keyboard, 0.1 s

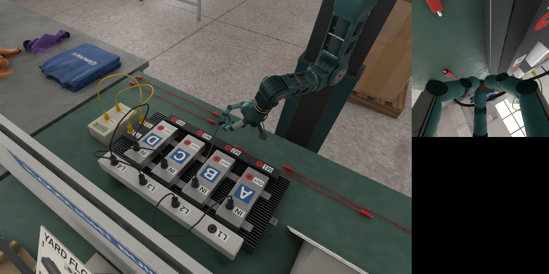R 93 666 675, -73 66 17, -68 -70 -22, 12, tips 0 -11 151, 14 8 150, -14 8 152. Base. Camera 769, 2 74 67, 100 -3 0

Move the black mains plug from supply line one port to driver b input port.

> d1 f2 w5 k3 e7 j1 x12 middle 1 -1 -1
